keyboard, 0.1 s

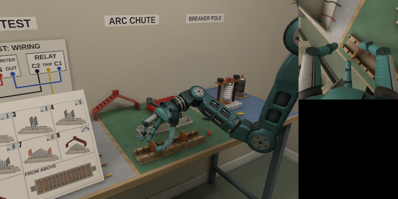R 1 436 670, -55 78 -31, 68 63 37, 63, tips 0 -39 152, 35 20 152, -34 20 152. Base. Camera 1361, 0 38 93, 100 1 0

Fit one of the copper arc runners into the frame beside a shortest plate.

> x23 thumb 0 -2 0 index 1 1 0 middle -1 1 0
